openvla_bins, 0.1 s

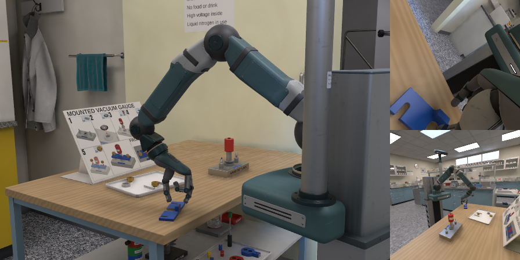R -52 204 1284, -3 100 1, 97 3 -24, 22, tips 15 21 124, 15 72 125, 7 43 74. Base. Camera 455, -1 -99 -16

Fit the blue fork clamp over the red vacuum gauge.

127 125 127 128 128 128 58 128 128 128 128 128 128 128 128 128 128 128 128
